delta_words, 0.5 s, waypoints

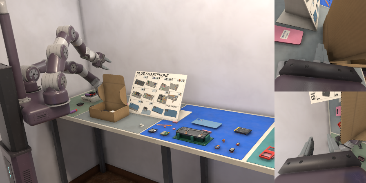R -243 384 2045, 54 54 64, -33 84 -43, 46. L -251 651 2043, 55 57 -61, -68 -12 -72, 0. Base. Camera 716, -3 28 96, 100 10 0

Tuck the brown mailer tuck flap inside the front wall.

R right 1 down 4 near 1 tipaway 0 L left 1 near 1 tipaway 0 open 1 B500500500
